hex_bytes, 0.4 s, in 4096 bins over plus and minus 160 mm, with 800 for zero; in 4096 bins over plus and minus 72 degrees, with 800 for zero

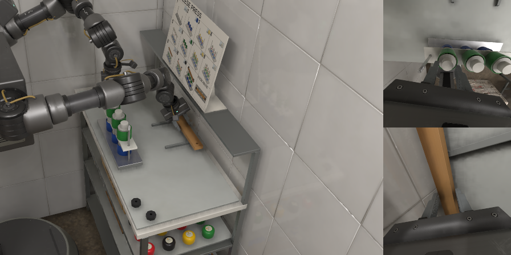R 71 1167 1554, 41 89 19, -81 45 -37, 40. L -221 1028 1521, 0 100 0, 25 0 -97, 39. Base. Camera 1219, 6 60 80, 100 -9 0

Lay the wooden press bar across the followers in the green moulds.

7E297747C800800800BD29205D4537800800800A5E800800800
